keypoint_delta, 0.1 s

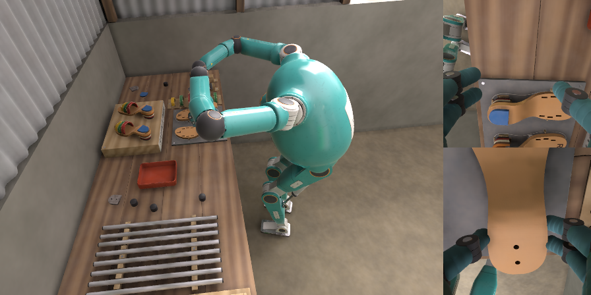R -116 882 1219, 10 99 2, -8 -1 100, 53, tips 0 -35 145, 12 34 147, -12 35 146. L -107 756 912, 1 100 -1, -100 1 -7, 73, tips 0 46 145, 12 -44 146, -12 -44 146. Base. Camera 956, -3 71 71, 100 4 0

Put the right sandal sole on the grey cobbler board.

R501509500497500515500500486t500535487i500472492m500471492 L500500500505500501496500500t500500500i500500500m500500500
